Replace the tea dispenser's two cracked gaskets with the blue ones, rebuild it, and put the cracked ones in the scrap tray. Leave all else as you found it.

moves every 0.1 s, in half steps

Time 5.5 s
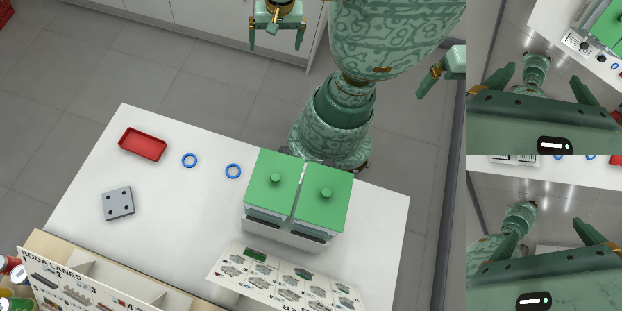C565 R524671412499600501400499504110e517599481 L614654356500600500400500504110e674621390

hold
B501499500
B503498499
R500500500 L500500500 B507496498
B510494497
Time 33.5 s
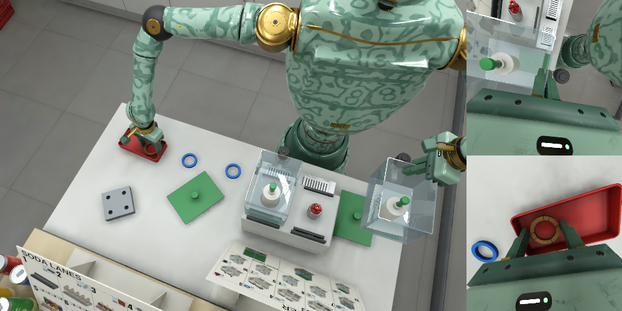C565 R415776389492599487413499549063e447662427 L604695329464592514534499594003e683684333

R500474500
R501450499
R509434497500496500500e511472551
R521428493501492499500e515474555
R545436483503484497500
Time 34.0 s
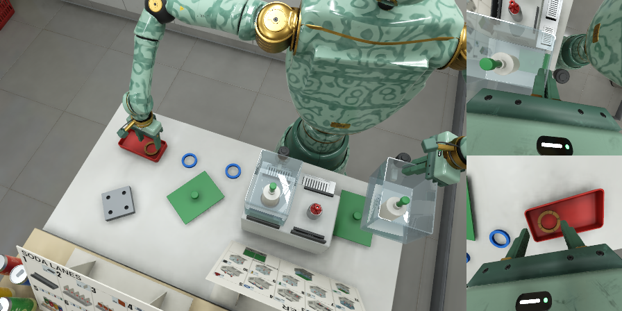C565 R417763389492599487412499547063e449657437 L604695329464592514534499594003e683684333

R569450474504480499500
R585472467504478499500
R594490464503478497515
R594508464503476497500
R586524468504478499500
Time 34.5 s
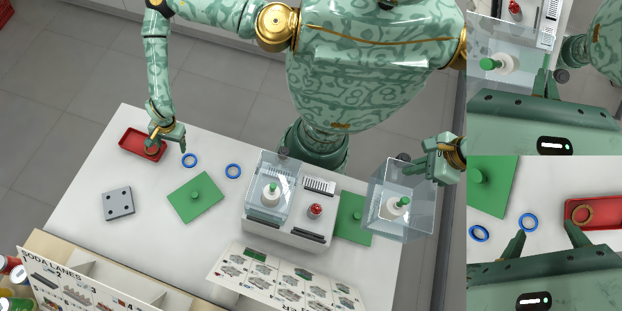C565 R441758379496599489403499526078e450654439 L604695329464592514534499594003e683684333

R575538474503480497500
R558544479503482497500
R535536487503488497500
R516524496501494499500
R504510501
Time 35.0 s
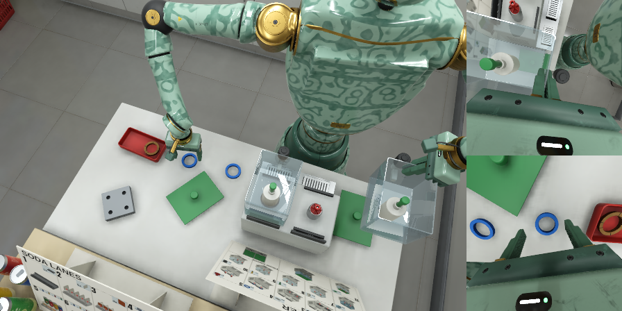C565 R452767375498600491401499514078e447659429 L603695329464592514534499594003e683684333

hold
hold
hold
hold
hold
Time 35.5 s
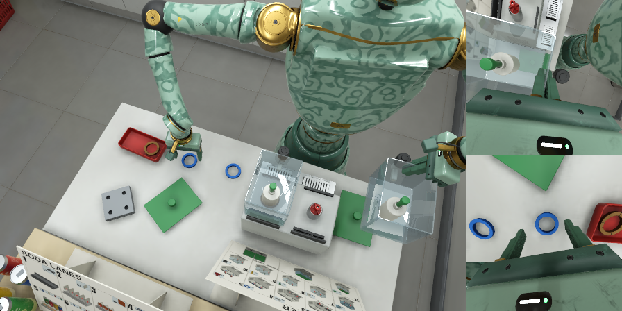C565 R452767375498600491401500514078e447659429 L604695329464592514534499594003e683684333

R496518507500498500492
R494536511
R497546508
R499544504
R500532503
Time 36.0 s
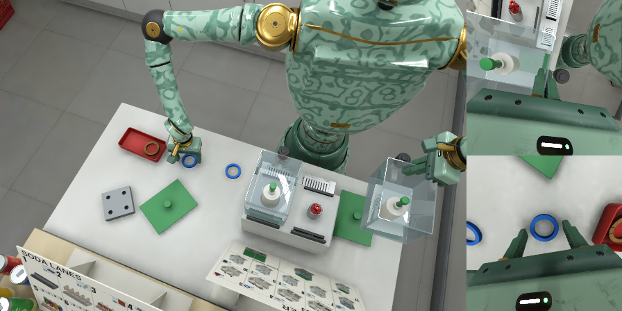C565 R451777377498600492401500513070e446663424 L603695329464592514534499594003e683684333

R501520501
hold
hold
hold
R499500501500500500460
R499500501500500500460
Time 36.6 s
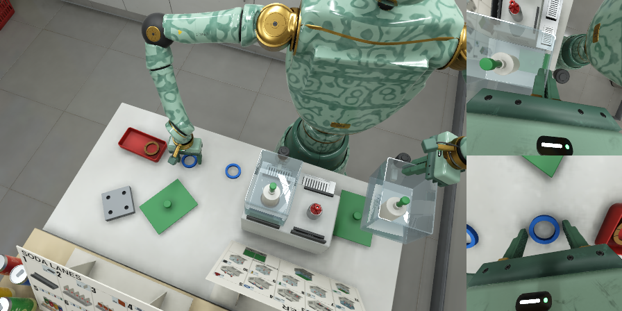C565 R451778377498600491401499513070e446665422 L603695329464592514534499594003e683684333

R500500500500500500460
R500500500500500500490
R500494500499500499490
R500470500499500499490
R501442499
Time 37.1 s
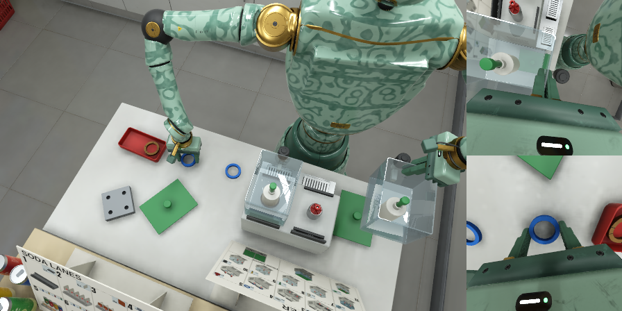C565 R451774377499600491401500514056e446663424 L603695329464592514534499594003e683684333

R510420490500502500500
R519406479501506499500e505474545
R527402473501506499500e510482538
R534406469500506500500e507488527
R540408466501506501500
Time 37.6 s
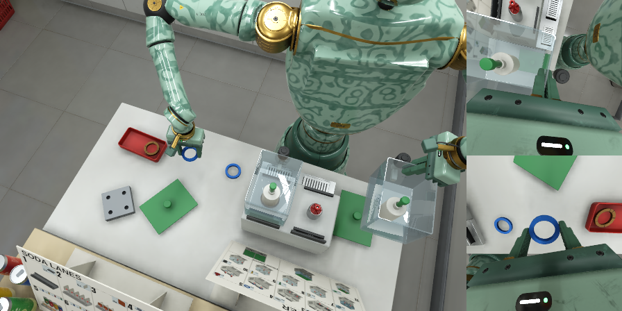C565 R458749370498600491402500518056e448656435 L603695329464592514534499594003e683684333

R545410463501506499500
R550414462501504499500
R553418459501504499500
R557422458501506499500
R561422459500506500500
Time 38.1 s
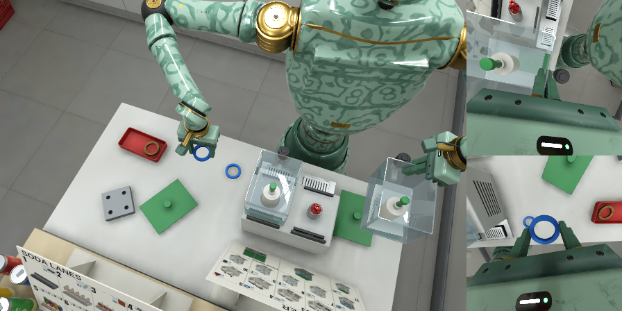C565 R471727359498600492403500523056e447656431 L603695329464592514534499594003e683684333

R565426458500506500500
R567428457501506499500
R570432457501506499500
R574436455500506500500
R577440455500506500500
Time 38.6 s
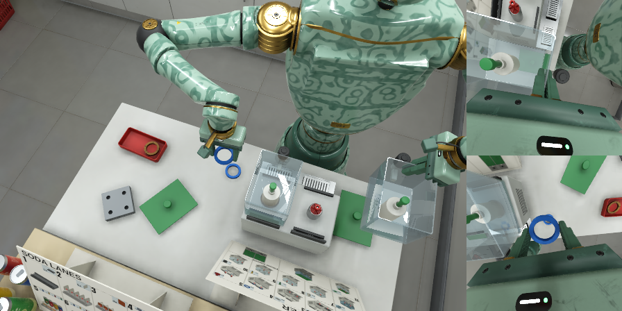C565 R490708348497600492404499529056e446659411 L603695329464592514534499594003e683684333

R578442454501504499500
R581448454501504499500
R584452454500506500500
R585458452499506499500
R588466452499506499500
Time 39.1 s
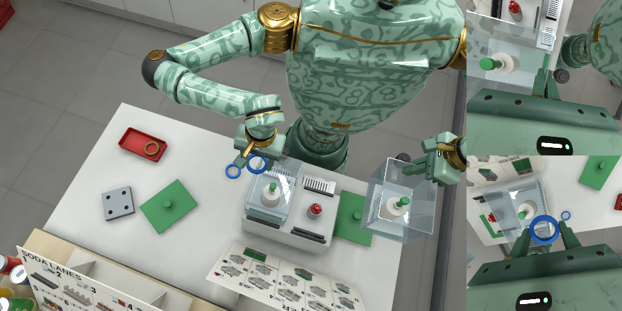C565 R512695334497600492406500534056e454655381 L603695329464592514534499594003e683684333

R591474452
R592482454500504500500
R592496454499506499500
R592510454499506499500
R589528457499506499500
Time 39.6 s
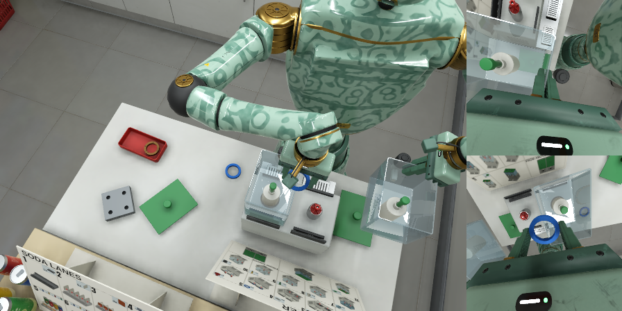C565 R537694321496600493408499539056e472649357 L604695329464592514534499594003e683684333

R582548461
R567568468497504497500
R552584476499506496500e541566471
R534588486499506496500e528572483
R517584492499504499500e514564494
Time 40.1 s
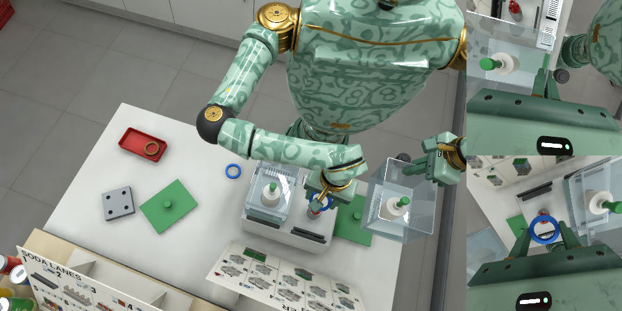C565 R552714314496600493410500543056e487661346 L604695329464592514534499594003e683684333

R507560499e504548501
R501536501499502499500
hold
hold
R499500501
hold
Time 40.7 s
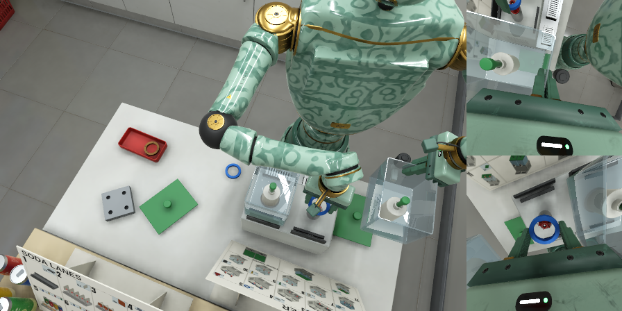C565 R552721314496600492410500544056e488668346 L604695329464592514534499594003e683684333

hold
hold
hold
R499500501
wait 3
R500514500
R500530500
R500534503499500501500
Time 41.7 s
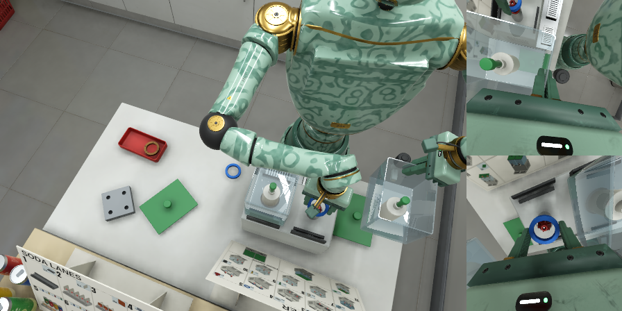C565 R552724314496600493410500544056e488670346 L604695329464592514534499594003e683684333

R500530503
R501526501
R501526501
R500526500
R499528501
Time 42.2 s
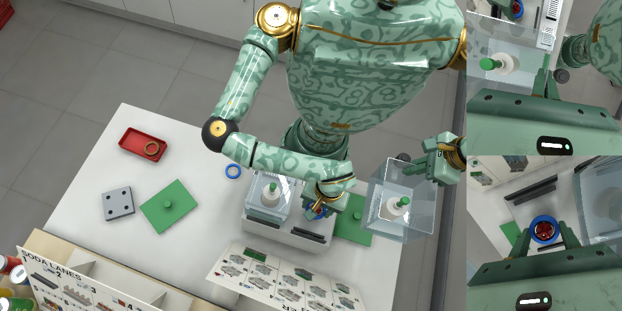C565 R552732314496600492410500544056e488675347 L604695329464592514534499594003e683684333

R499532501
R499536501
R499532501
R499522501500500500516
R499510501
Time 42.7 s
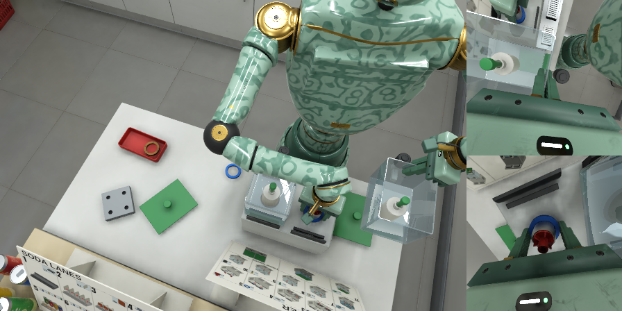C565 R552741314496600492410500544068e489681349 L604695329464592514534499594003e683684333

hold
R501500501
R501494501
R501470501e499488496
R500442500
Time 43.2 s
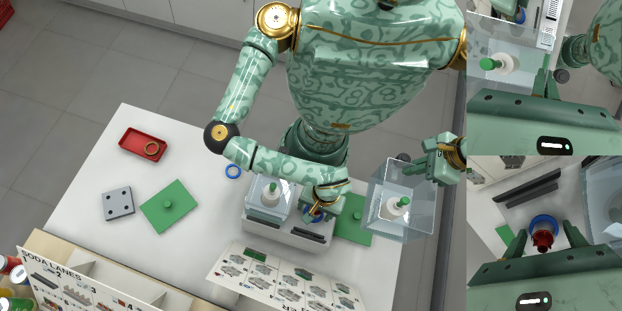C565 R552739314496600492410500544072e489680348 L604695329464592514534499594003e683684333

R499422501500496500500
R501412501497490500500
R508416503496480499500
R510426504494470500500
R508432509494466500500e496470499
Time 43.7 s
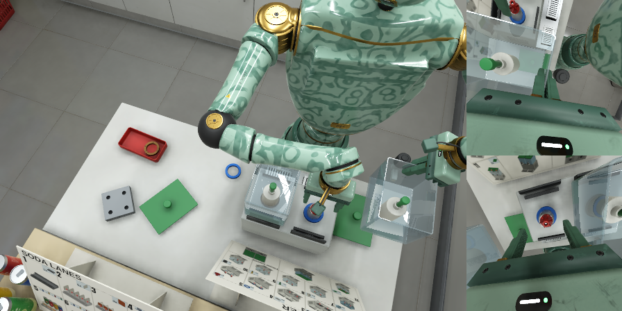C565 R553717314498599488405502531072e487666346 L604695329464592514534499594003e683684333

R506432514494464500504e491472503
R497434520493464499500e483472508
R486438525493466499500e469474517
R474442528493466499500e463478522
R467446530493466499500 L496496501
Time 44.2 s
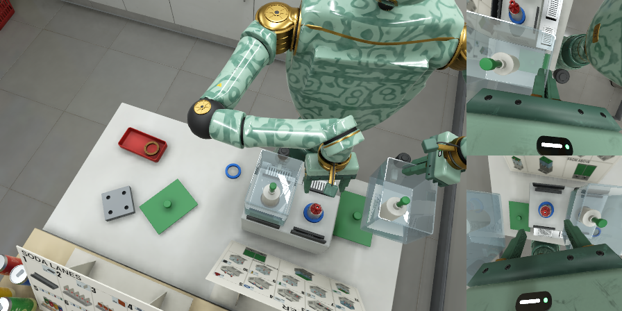C565 R551700320505598482400504498076e481659349 L604695329464592514534499594003e683684333

R463452531494466500500 L470496504
R459456532494466500500 L439496510
R453460532493464499500 L414496515
R452462534493464499500 L398496516497500503500e403506464
R452466534496466499500 L392498516e393510471
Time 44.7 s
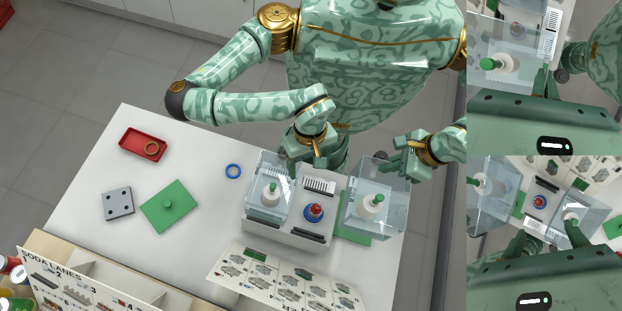C565 R540688328513597478407504464076e467657361 L586695332464592513534500594003e667683325

R450468532496466499500 L392502519e394508478
R449470534493466499500 L399504518497498503500e401506485
R446470534493466499500 L409504516e412506494
R446472534494466500500 L436502512e438506500
R447472532494466500500 L466502508
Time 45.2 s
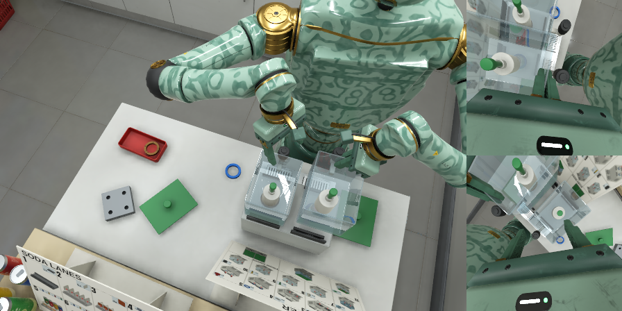C565 R527680336521595478421503439076e455658377 L562697335464592513533500594003e643685322

R450476529494468500500 L489500503
R456480527494472500500
R470486518497480500500 L500498500
R482492510499488499500
hold
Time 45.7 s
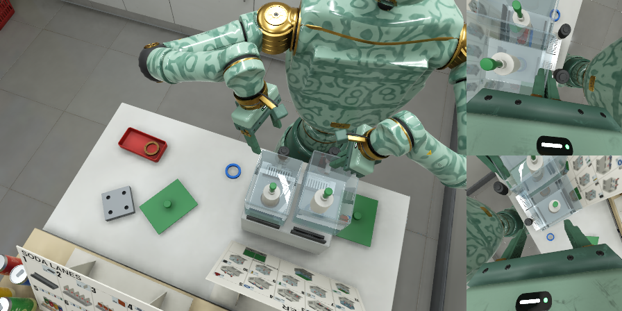C565 R515675343527594479440500420076e450659390 L560697336463592512533501594003e641685322

hold
hold
R500498503
R497502503 L501500501
R486520500500498500500 L501520501
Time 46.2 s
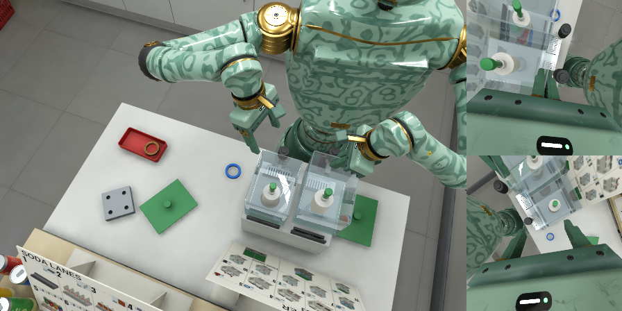C565 R515676343527594479440500420076e449659391 L560698336463592512533501594003e641686322

R473542496500494500500e491528534 L503540503500502500500
R459564493500490500500e490536549 L501542501
R448576493499490501500 L501536501
R446580494499490501500 L501532501
R448580493499488501500 L501528501
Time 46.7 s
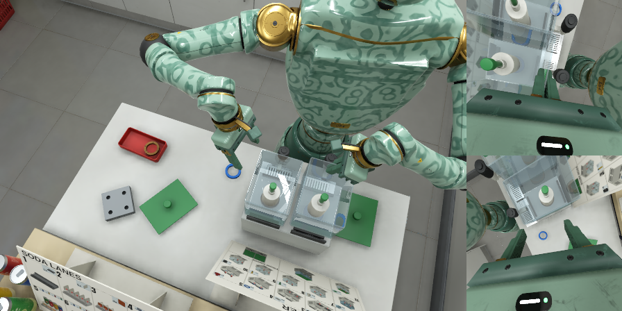C565 R502695341529594482448500415076e447666405 L560709336463592513534500594003e642695326

R451574493499490501500 L501532499
R458564494500492500500 L500534500e501534518
R472544497500494500500 L501528501e498532518
R484522498 L501520501500500500527
R493508499499500501500 L501512501
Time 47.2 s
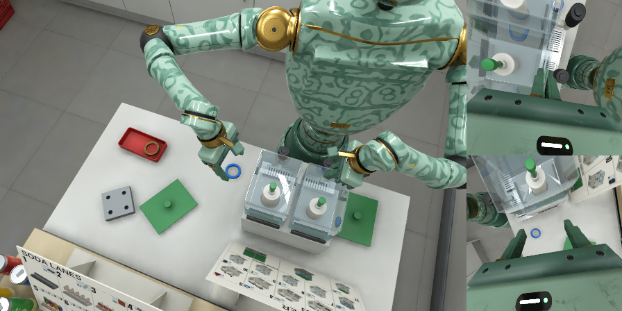C565 R494707340530594484453500412076e446666412 L560717336463592514534499594021e643702331

R499502501
hold
L500494500
L500474500
L500452500
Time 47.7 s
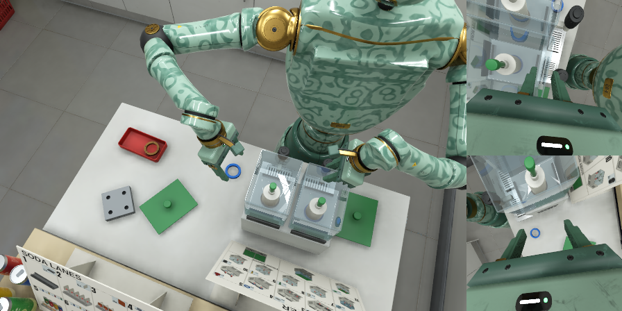C565 R494708340530594484453500412076e446665413 L560715336463592513534500594030e643700330

L499434501
L493426504e483438469
L473428510e463440474
L450436518e442442481
L429450525500498500500e425452493
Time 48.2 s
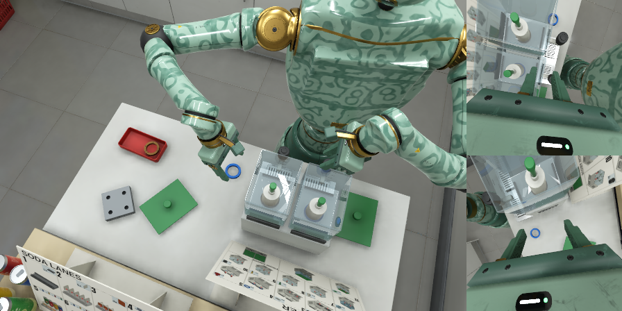C565 R494708340530594484453500412076e446666413 L552695339464592513534500594030e635684322

L418468528500498500504e415466505
L412488531e415484516
L414506529e419502526
L426524525
L442534518
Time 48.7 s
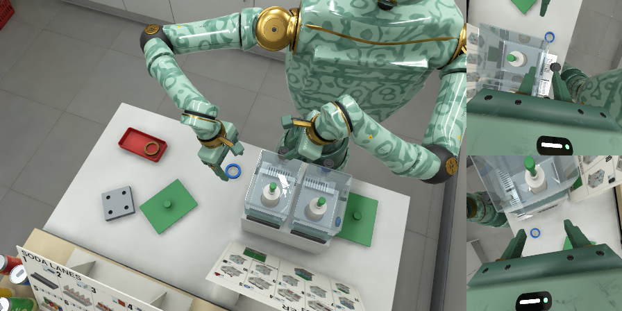C565 R494708340530594484453500412076e446666413 L530696346464592513533499594034e613680327

L466532511
L486522506
hold
L500502500
hold
hold
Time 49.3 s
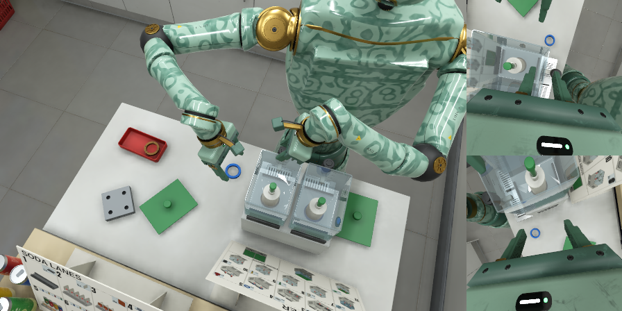C565 R494708340530594484453500412076e446665413 L527700347464592513533500594034e610684329

L506524503500500500490
L507548504e511546514
L506558503
L503560503
L501552501499500501500
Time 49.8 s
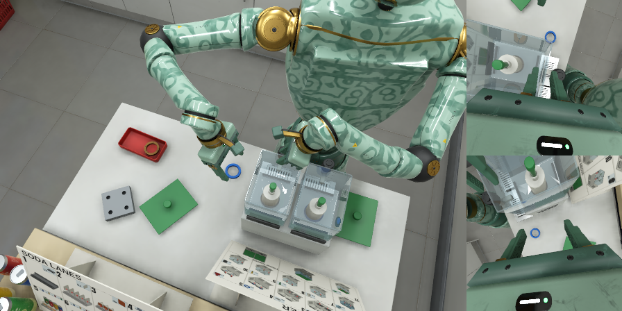C565 R494708340530594484453500412076e446666413 L528710347463592513533500594024e612694333

L501538501
L500518500
hold
L500500500
L501500501500500500476
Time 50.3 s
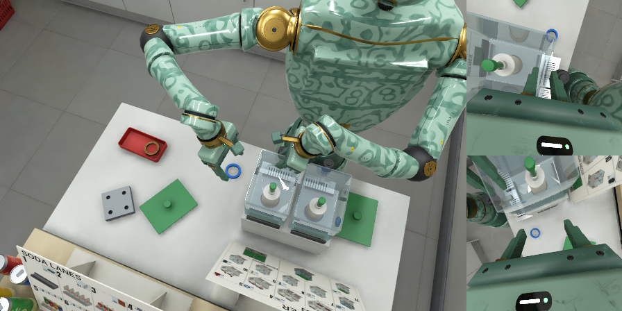C565 R494708340530594484453500412076e446666413 L528717347463592513533501594024e614698335

hold
hold
hold
L501494499
L500472500
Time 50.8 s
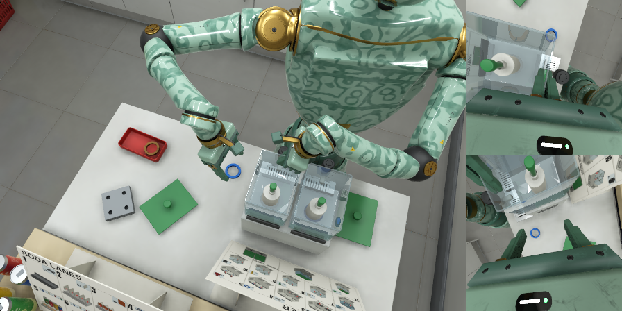C565 R494708340530594484453500412076e446666413 L528716347463592513533500594003e614698335

L500446500e489466486
L501426501e487452482
L500416503499500501500e486440477
L493412504
L491410506
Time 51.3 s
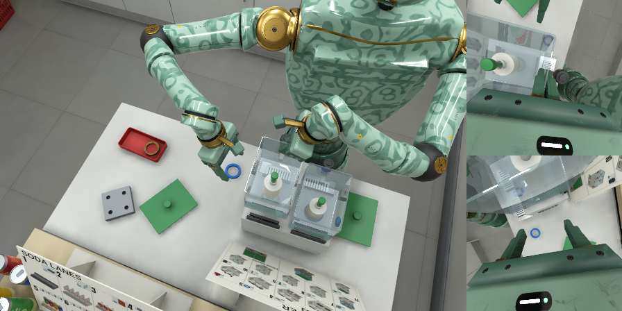C565 R494708340530594484453500412076e446666413 L527696348464592513533499594003e610684329

L500404506
R504500499 L518400502e503424480
R521510490504504504500 L548416489
R541524482507510510500 L576440478
R558538471508514514500 L596468467
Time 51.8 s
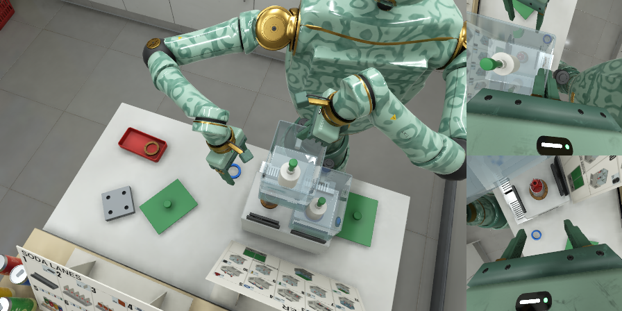C565 R498710338526595485450501413076e447671406 L536676346463592513533500594003e615665322

R569546465510518516503 L603488465e596504472
R574548464513518516500 L598504468e593520481
R571548466513518516495 L586512471e586520488
R565546469511518517500 L561512479
R555540473508516514500 L534508489
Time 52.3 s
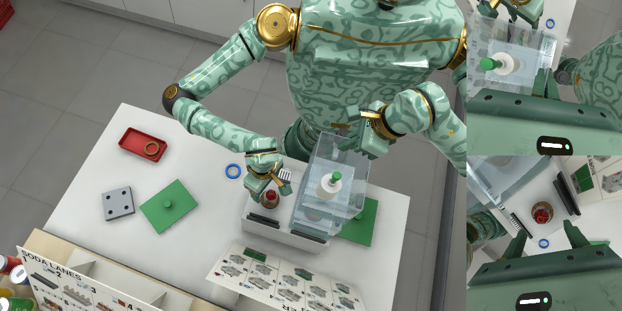C565 R518725327508599494435501424074e459684379 L560677338463592513533500594003e638668318

R534528483506510509500 L514504497
R516518493503506503500
R506508500501502501500 L500500500
hold
hold
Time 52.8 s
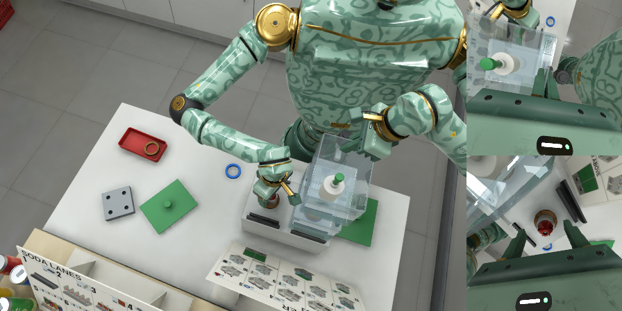C565 R522728325505600496432500426074e464686373 L561677337463592513533499594003e640668318

hold
R499520501497500500496 L501496501497500503500
R496542501
R497550500500502500500
R500546500
